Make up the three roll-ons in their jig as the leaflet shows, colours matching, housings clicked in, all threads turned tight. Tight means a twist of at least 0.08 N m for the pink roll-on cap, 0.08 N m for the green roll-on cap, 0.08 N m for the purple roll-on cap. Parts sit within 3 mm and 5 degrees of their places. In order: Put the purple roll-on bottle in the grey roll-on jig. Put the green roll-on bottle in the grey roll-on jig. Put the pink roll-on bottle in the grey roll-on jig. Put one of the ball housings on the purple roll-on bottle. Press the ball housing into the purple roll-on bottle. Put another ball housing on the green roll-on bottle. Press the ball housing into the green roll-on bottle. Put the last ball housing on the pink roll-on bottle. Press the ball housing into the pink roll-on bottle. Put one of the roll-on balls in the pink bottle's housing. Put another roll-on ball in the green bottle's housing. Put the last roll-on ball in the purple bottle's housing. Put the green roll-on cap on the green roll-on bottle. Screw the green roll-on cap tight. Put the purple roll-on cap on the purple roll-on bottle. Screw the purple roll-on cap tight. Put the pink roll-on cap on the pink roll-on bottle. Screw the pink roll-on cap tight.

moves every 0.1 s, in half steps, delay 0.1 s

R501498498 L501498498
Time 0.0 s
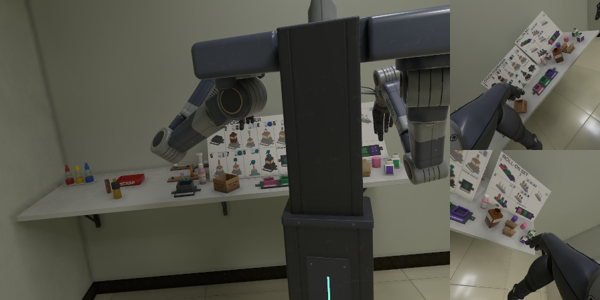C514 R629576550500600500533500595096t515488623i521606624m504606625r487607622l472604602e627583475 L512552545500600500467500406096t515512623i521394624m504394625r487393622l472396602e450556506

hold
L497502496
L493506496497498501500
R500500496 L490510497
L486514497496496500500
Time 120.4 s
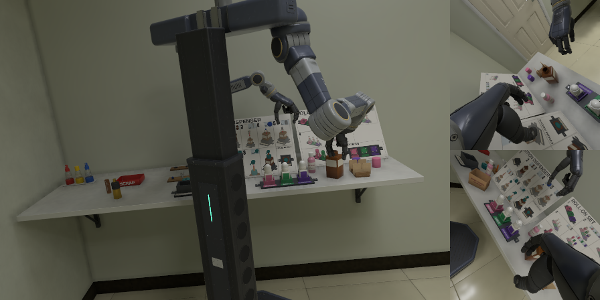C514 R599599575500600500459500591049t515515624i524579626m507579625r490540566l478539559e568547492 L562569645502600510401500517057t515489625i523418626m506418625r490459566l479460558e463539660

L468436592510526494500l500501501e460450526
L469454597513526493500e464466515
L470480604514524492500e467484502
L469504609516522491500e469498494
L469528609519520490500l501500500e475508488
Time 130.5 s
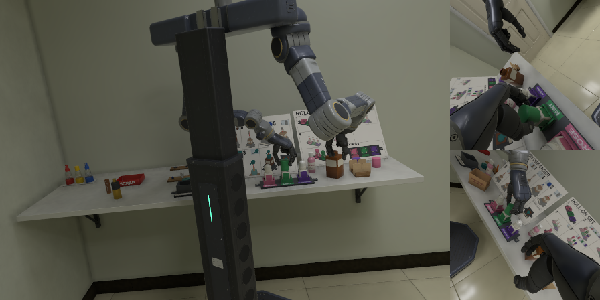C514 R599599575500600500459500591049t515515624i524579626m507579625r490540566l478539559e568547492 L552611608504599517401501515029t514477624i524433626m505433625r490457556l478458551e454556638

Li498515496e534470553
Le538466551
Le542464548
Le544462545
L498500499500506500500e544456545
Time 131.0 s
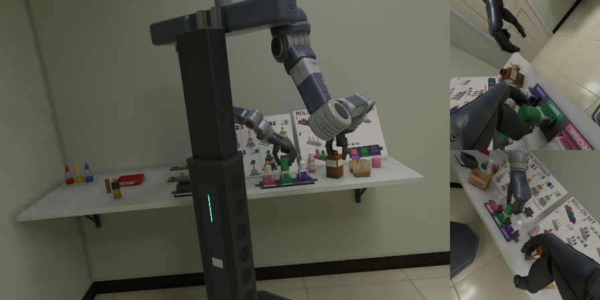C514 R599599575500600500459500591049t515515624i524579626m507579625r490540566l478539559e568547492 L552611608504598517401501515029t514477624i524434626m507433625r490457556l478458551e463547652

L496500500500526500500e539444549
L496500500500550500500
L494502499500574500500t504475492m499510496
L494504499500588500500e616354555
L493504501500592500500
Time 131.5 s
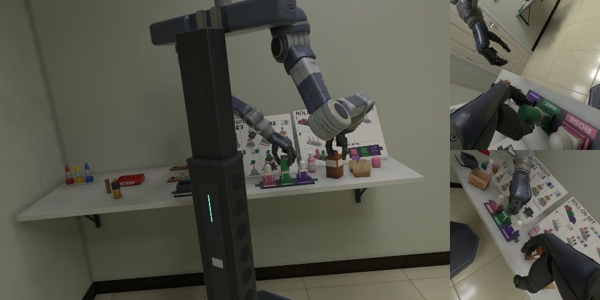C514 R599599575500600500459500591049t515515624i524579626m507579625r490540566l478539559e568547492 L552611608511598514417501556029t514477624i524434626m506433625r490457556l478458551e477528667

L496502503500588500500
L499500502500572500500e614406463
L498500499500556500500e565452470
L493500501499550502500e538484477
L493500501499558502500e529498480
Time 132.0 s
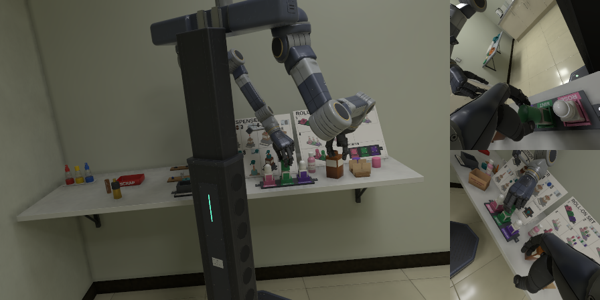C514 R599599575500600500459500591049t515515624i524579626m507579625r490540566l478539559e568547492 L552611608518598504471501596029t516477624i524433626m506433625r490457556l478458551e508497665

L496500500500576500500e524516481
L497500501500590500500e519534483
L499500502502594501500e515550481
L499502502502594501500e517560473
L498502503500592500500e531552460
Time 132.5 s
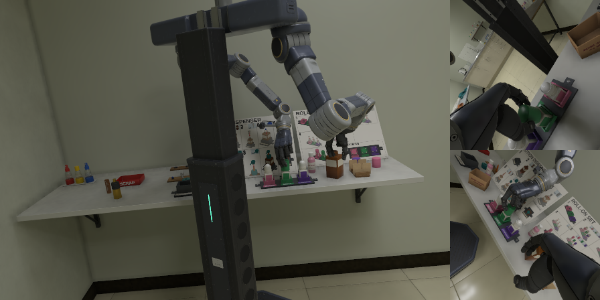C514 R599599575500600500459500591049t515515624i524579626m507579625r490540566l478539559e568548492 L552611608515599492547501588029t516477624i524433626m506433625r490457556l478458551e514503660

L498502503500592500500
L500500500500594500500t501475493i498516495e549524440
L501502498500596500500
L501502498500594500500
L501500498500586500500
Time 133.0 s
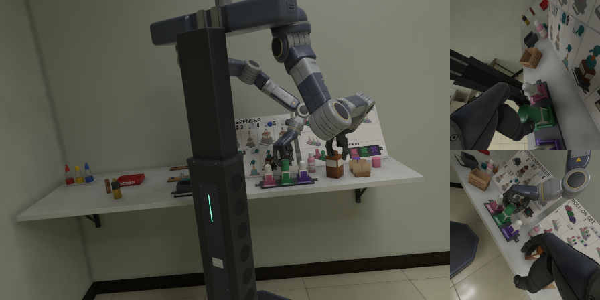C514 R599599575500600500459500591049t515515624i524579626m507579625r490540566l478539559e568547492 L551611609502599484598501519029t516477624i524433626m506433625r490457556l478458551e525511646

L499500497498568499500e525504459
L499502497500548500500t500486497i498509497m500506498
L498502499500526500500t500499500i500501500m500501500e505506487
Lt500501500i500499500m500499500
L497500496498502499500t500502500i500497500m500497500
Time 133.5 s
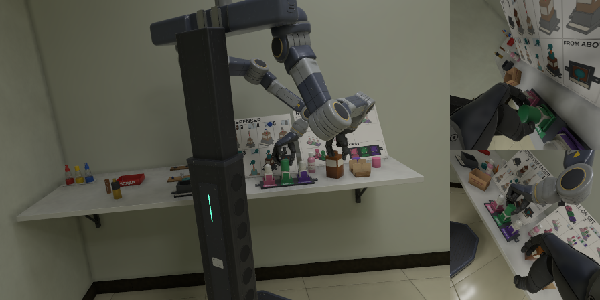C514 R599599575500600500459500591049t515515624i524579626m507579625r490540566l478539559e568547492 L552611609494599485596502473031t515478624i524433626m506433625r490457556l478458551e532511636

L497500496t500503500i500496500m500496500
Lt500506500i500490500m500493500r500501502l500501501
Li500491499m500493500r500502504l500501503
Lt500502500i499494499r500501503l501502506
Lm500497500r500501506l501500504
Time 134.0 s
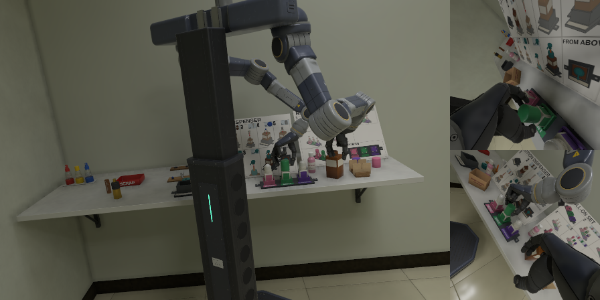C514 R599599575500600500459500591049t515515624i524579626m507579625r490540566l478539559e568547492 L552611609494599484596501472047t515485624i524422625m506424625r490459558l478459553e532512636

L497500501501496498500i499500500l501500502
L496500500503480499500i500501500r500500504l500500502
L496498500503458499500r500500502
L496498500505436498500r500500502l500500502
L494498499507418499500
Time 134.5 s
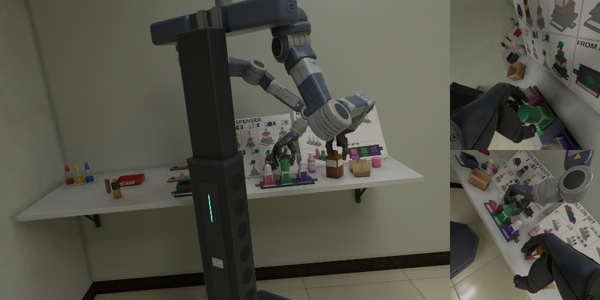C514 R599599575500600500459500591049t515515624i524579626m507579625r490540566l478539559e568547492 L552611609498599485600501494047t515484624i524422625m506422625r490459564l478460557e530512639

L495498497506408501500r500500502l501500501
L497498498506406501500
L497496498506408501500
L497496498505408503500l500501501
L499498497504408505500
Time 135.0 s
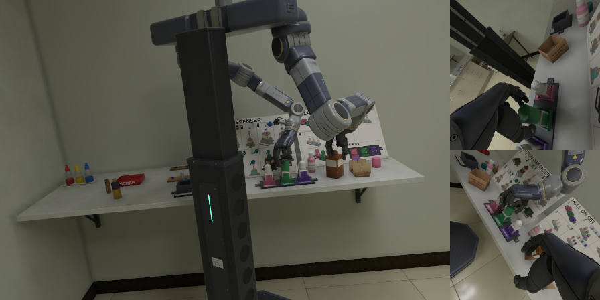C514 R599599575500600500459500591049t515515624i524579626m507579625r490540566l478539559e568547492 L551611608506600494569500572047t515484624i524422625m506422625r490459566l479460559e518514654

L499498497503408506500
L498498499502408505500
L498496499502410505500
L498498499499424506500
L498498499498442503500t500497500i500503500m500503500
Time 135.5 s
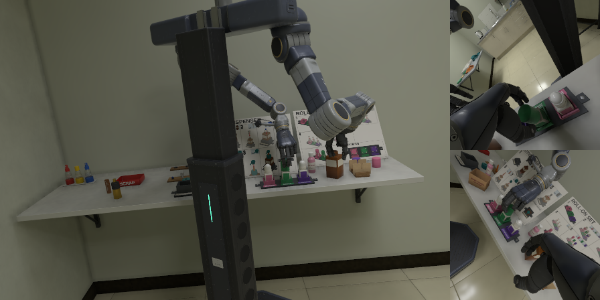C514 R599599575500600500459500591049t515515624i524579626m507579625r490540566l478539559e568547492 L552610608502600501490499600047t515484624i524422625m506422625r490459566l478461559e502512666

L500498500499464502500t500495500i500505500m500505500
L500498500500484500500
Lt500496500i500504500m500504500
Lt500496500i500504500m500504500
Lt500496500i500504500m500504500
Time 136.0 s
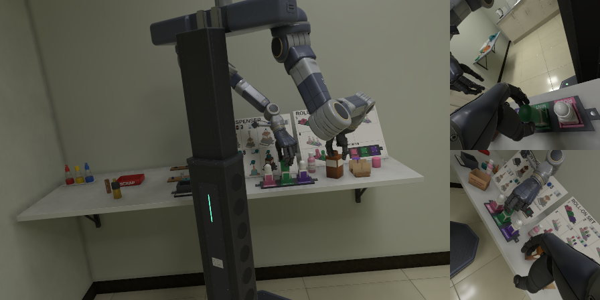C514 R599599575500600500459500591049t515515624i524579626m507579625r490540566l478539559e568547492 L552610608500600500468500595036t515479624i524428625m506428625r490459566l478461559e498509668

L497500498500502500500t500496500i500504500m500504500
L497500498500520500500t500501500i500499500m500504500
L498500499500542500500t500492498i499503499m500503499r500500499
L498502499500566500500t501482495i499507498m500506497r500500497l501499498
L498502499502584501500t501480495i499508498m500506497
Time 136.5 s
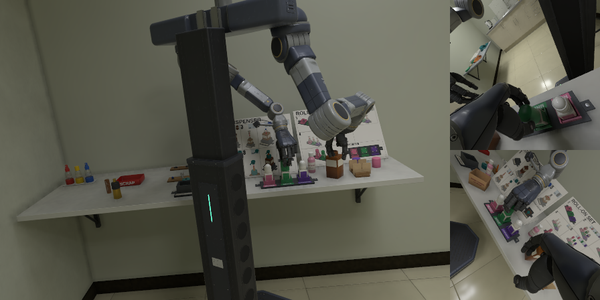C514 R599599575500600500459500591049t515515624i524578626m507579625r490540566l478539559e568547492 L552610608500600500483500599032t516478624i524430625m506431625r490459566l478461559e500511667

L497502498502590501500t500483496m500507498r500500497l501499497
L497502498500592500500t501481495i499509498m500509497r500500497
L496502500500594500500t501479494i499511498m500510497l500500498
L496502500502592501500t501478494r500500497l500500498
L496502500502592501500l500500498
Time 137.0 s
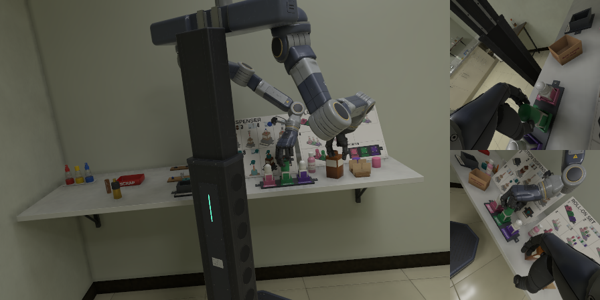C514 R599599575500600500459500591049t515515624i524579626m507579625r490540566l478539559e568547492 L552611608500600500569500573029t516476624i524431625m506431625r490459561l479460555e517513654

L497502501502594501500i498510497r500499497l500499498
L497502501501594498500
L496502500501590498500t501477493r500499497l500499498
L496502500502576501500
L497502501502558501500t501482495i499508498m500508497e513502473
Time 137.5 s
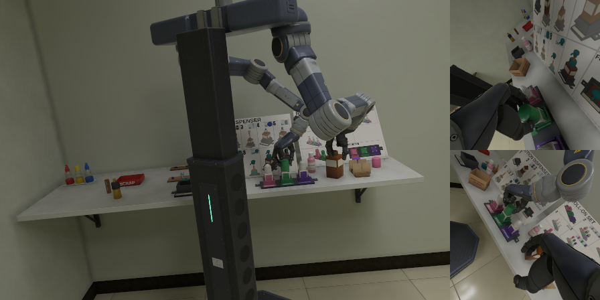C514 R599599575500600500459500591049t515515624i524579626m507579625r490540566l478539559e568547492 L551611608500600500600500495029t516476624i523431625m506432625r490458557l478459552e531511638

L497502501500536500500t500493498i500503499m500503499r500500501
L497502498500516500500t500501500i500499500m500499500l500500501
L496502500501506498500t500502500i500498500m500498500
Lt500503500i500497500m500497500
Lt500504500i500496500m500496500
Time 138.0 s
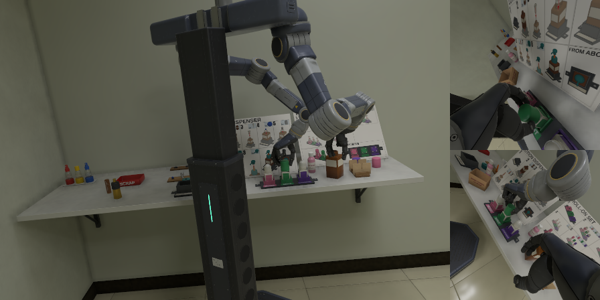C514 R599599575500600500459500591049t515515624i524579626m507579625r490540566l478539559e568547492 L551611608500600500596500472034t516478624i524429625m506430625r490458558l478459553e533511634

Lt499506500i500494500m500494500r500501503l501502503
L498498499r500501504l500501503
Lm500496500r500500504l500500503
L498498499500486500500r500500503l501501504
L498500499500462500500i500499500
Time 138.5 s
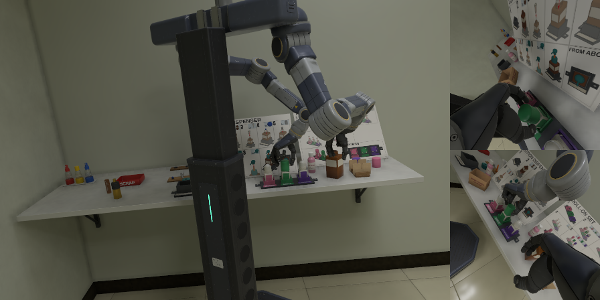C514 R599599575500600500459500591049t515515624i524579626m507579625r490540566l478539559e568547492 L551611608500600501596500473046t515484624i524423625m506423625r490459562l478460556e533511634

L497500501500434500500r500500502l501501503
L496498500498410499500r500500502
L497498498498398499500
L498498499500394500500
L498498499500392500500
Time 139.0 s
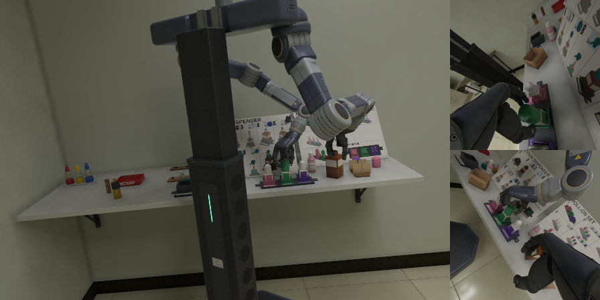C514 R599599575500600500459500591049t515515624i524579626m507579625r490540566l478539559e568547492 L552611608500600501588500547047t515484624i524422625m506422625r490459565l479461560e525514644

L498498499498392499500r500500501
L498498499498394499500
L498498499500394500500
L497498501500392500500
L497496501499392497500
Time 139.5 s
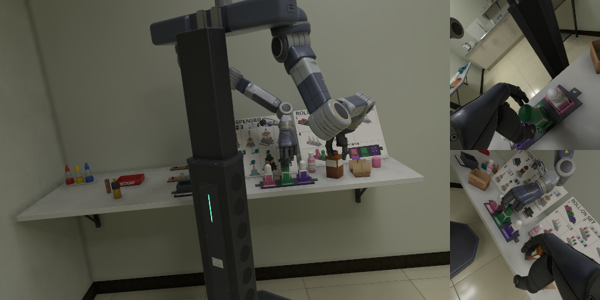C514 R599599575500600500459500591049t515515624i524579626m507579625r490540566l478539559e567547492 L552611608499600500505500600047t515484624i524422625m506422625r490459566l479461560e504516663

L497496501499404497500
L498498499498424499500
L501498498500448500500t500495500i500504500m500504500
L501498498500474500500
Li500504500m500504500
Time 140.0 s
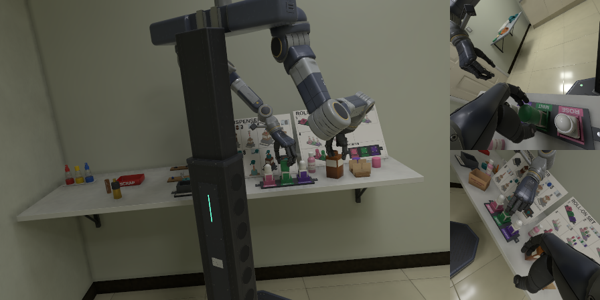C514 R599599575500600500459500591049t515515624i524579626m507579625r490540566l478539559e568547492 L552610608500600500439500579043t515482624i524424625m506424625r490459566l479461560e497506669

L498500499501498498500t500497500i500504500m500504500
L497500501t500497500i500504500m500504500
Lt500497500i500504500m500504500
L498500499500512500500t500497500i500504500m500504500
L499500497500534500500t500501500m500504500
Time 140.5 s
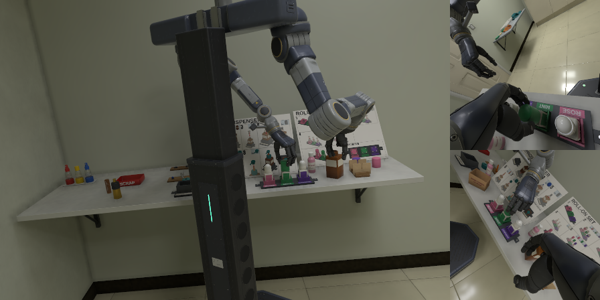C514 R599599575500600500459500591049t515515624i524579626m507579625r490540566l478539559e568547492 L552610608500600500438500579034t515479624i524430625m506430625r490459566l479461560e499505669

L498500499500558500500t500496500i500501500m500501500
L497502501500578500500t501485497i499504499m500503499r500500497l500500498
L497502501500590500500t501476494i499508498m500507497
L498502499500596500500t501476493i499510497m500509496r500500497l501500497
L499502497502596501500t501477493i499513497m500511496r500500497
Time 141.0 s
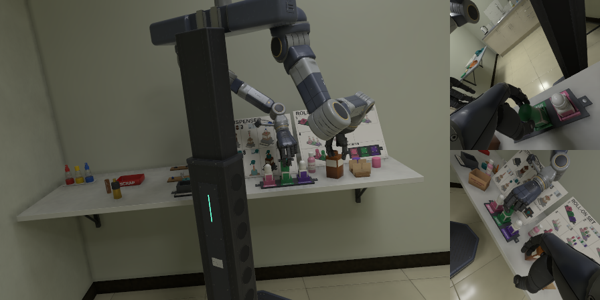C514 R599599576500600500459500591049t515515624i524579626m507579625r490540566l478539559e568547492 L552611609500600500500500600030t516476624i524431625m506431625r490459564l479461558e498516666

L497502496502596501500i498513497r500500497l501499497
L497502498500596500500m499511497r500500497
L496502500501596498500r500500497l500500498
L497502501503596499500l500500498
L498502499503596499500r500499497l500500498
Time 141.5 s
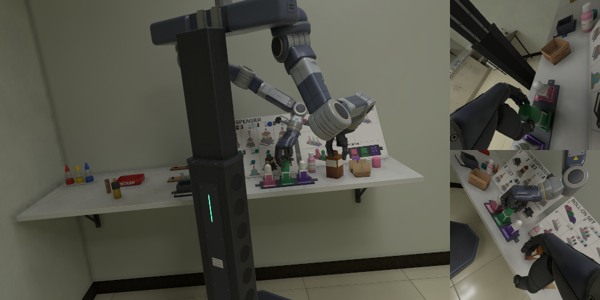C514 R599599575500600500459500591049t515515624i524579626m507579625r490540566l478539559e568547492 L552611608500600499579500562030t516476624i524431625m506432625r490460559l479460554e518517652

L498502499500586500500
L497502501500568500500t500477494l500499498
L497502501503546499500t500488498i499506499m500505499l500500499
L497502501503524499500t501500500i500501500m500501500r500501501l500500501
L497502501501510498500t500501500i500499500m500499500
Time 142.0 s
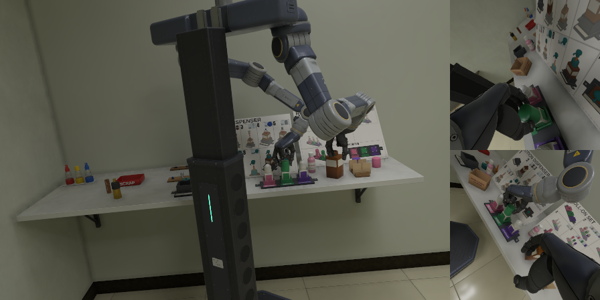C514 R599599575500600500459500591049t515515624i524579626m507579625r490540566l478539559e568547492 L552611608499600500600501504031t516477624i523431625m506432625r491459557l479460552e529514639

Lt500502500i500497500m500497500
Lt499503500i500496500m500496500
Lt499506500i500493500m500492500r500500502l500500502
Lr500500504l501502503
Lr500501503l501502503
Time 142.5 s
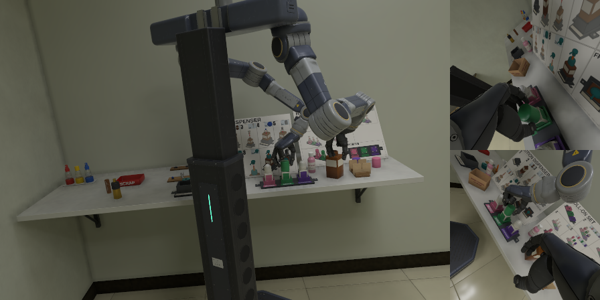C514 R599599575500600500459500591049t515515624i524578626m507579625r490540566l478539559e568547492 L552611608500600500600500502043t516482624i524424625m506425625r491460559l478460554e530514638

Ll501501503
L498498499500492500500r499500502l500500502
L498498499500472500500r500500502
L497500501501448498500r500500502l500500501
L497500501501424498500m501500500r500500502l500500501
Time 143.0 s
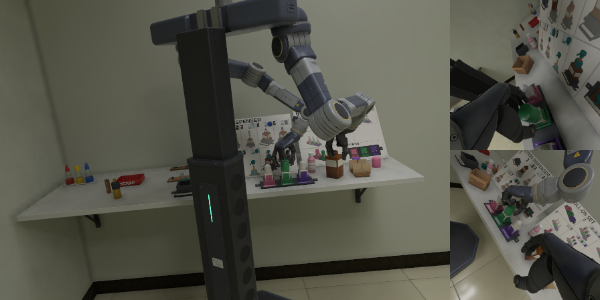C514 R599599575500600500459500591049t515515624i524579626m507579625r490540566l478539559e568547492 L552611608500600500599500516047t515484624i524422625m506422625r490460563l479462558e529514640

L496498500498410499500l500500501
L498498499498408499500
L498498499498408499500r500499501l500499501
L497498498498406499500
L497498498500406500500
